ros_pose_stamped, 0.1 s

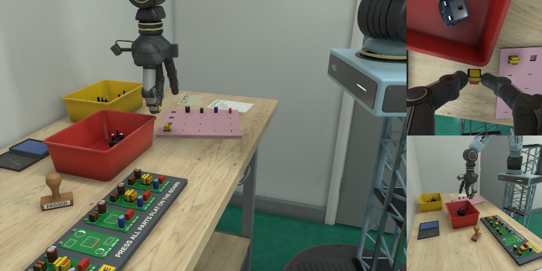R 655 29 133, -1 -4 -100, -11 -99 4, 18, tips 0 -21 176, 30 106 171, 0 20 178, -30 106 171. Camera 507 962 431, 2 -92 -39, -100 -2 0
pose: {position: {x: 0.6549, y: 0.0294, z: 0.1326}, orientation: {x: 0.998, y: -0.053, z: -0.003, w: 0.018}}
gripper: {position: 0.0181}
thumb: {thumb_x: 0.0000, thumb_y: -0.0213, thumb_z: 0.1756}
index: {index_x: 0.0303, index_y: 0.1059, index_z: 0.1709}
middle: {middle_x: 0.0000, middle_y: 0.0200, middle_z: 0.1781}
ring: {ring_x: -0.0303, ring_y: 0.1056, ring_z: 0.1706}

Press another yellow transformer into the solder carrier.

pose: {position: {x: 0.6608, y: 0.0806, z: 0.1323}, orientation: {x: 0.998, y: -0.065, z: -0.006, w: 0.016}}
gripper: {position: 0.0032}
thumb: {thumb_x: 0.0000, thumb_y: -0.0180, thumb_z: 0.1748}
index: {index_x: 0.0303, index_y: 0.1060, index_z: 0.1705}
middle: {middle_x: 0.0000, middle_y: 0.0146, middle_z: 0.1765}
ring: {ring_x: -0.0303, ring_y: 0.1065, ring_z: 0.1702}
